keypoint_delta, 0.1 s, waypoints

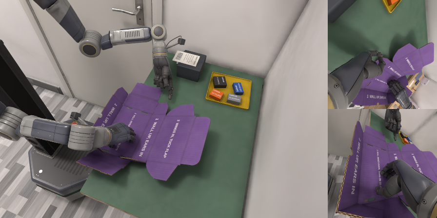R -154 768 405, -3 100 5, 73 -1 68, 41, tips 16 17 124, 21 73 125, 4 73 124, -12 76 122, -27 78 109. L 3 695 604, -25 13 -96, -43 -90 -1, 0, tips 33 -78 95, 29 -110 121, 5 -40 64, -10 -38 59, -22 -37 55. Base. Camera 1605, 2 81 59, 100 -2 0

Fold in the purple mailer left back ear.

R498516498510500515488499494t499507500i500499500m499501501r500500500l500500500 L499521490502498500502498500t500500501i500500500m500500501r500501500l500499501 B499500500
